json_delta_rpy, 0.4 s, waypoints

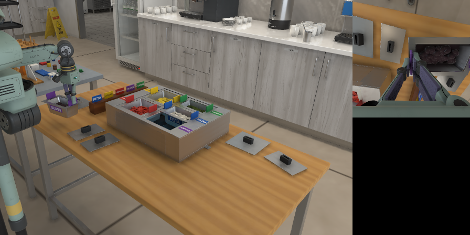R 557 238 143, 0 -1 -100, -17 99 -1, 5. Base. Camera -127 -1065 750, 66 61 -44, 68 -73 2

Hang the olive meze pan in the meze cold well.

{"arm": {"position": {"x": 47.7, "y": -119.4, "z": 70.6}, "rotation": {"roll": 0.9, "pitch": -0.1, "yaw": -2.2}, "grip": 0.00}}
